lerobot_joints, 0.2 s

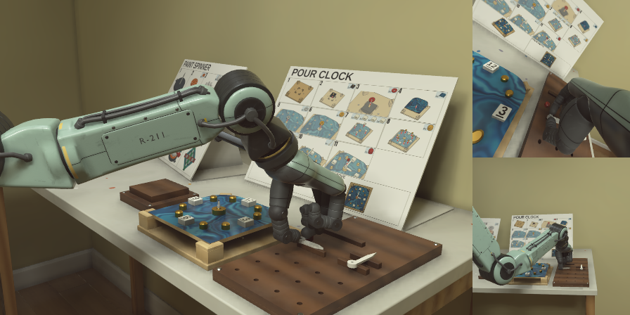R joints 8 21 83 14 -70 -23, 713 -27 848, 0 0 -100, 97 24 0, 0, tips 22 41 129, 25 67 130, 8 52 85, -13 49 75. Torso joints 677. Camera 397 -686 1164, 29 93 -24, 95 -30 0
{"j1.pos": 8.2, "j2.pos": 21.5, "j3.pos": 83.3, "j4.pos": 13.8, "j5.pos": -70.4, "j6.pos": -22.9, "grip.pos": 0, "thumb_x.pos": 21.8, "thumb_y.pos": 40.7, "thumb_z.pos": 128.5, "index_x.pos": 24.7, "index_y.pos": 67.2, "index_z.pos": 130.4, "middle_x.pos": 8.2, "middle_y.pos": 52.2, "middle_z.pos": 84.7, "ring_x.pos": -13.4, "ring_y.pos": 48.6, "ring_z.pos": 74.8, "t1.pos": 676.6}

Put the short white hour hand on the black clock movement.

{"j1.pos": 7.8, "j2.pos": 21.3, "j3.pos": 85.5, "j4.pos": 13.4, "j5.pos": -72.1, "j6.pos": -22.0, "grip.pos": 0, "thumb_x.pos": 22.9, "thumb_y.pos": 47.5, "thumb_z.pos": 125.5, "index_x.pos": 25.7, "index_y.pos": 61.7, "index_z.pos": 127.6, "middle_x.pos": 8.2, "middle_y.pos": 52.1, "middle_z.pos": 80.7, "ring_x.pos": -13.4, "ring_y.pos": 49.1, "ring_z.pos": 71.8, "t1.pos": 676.6}
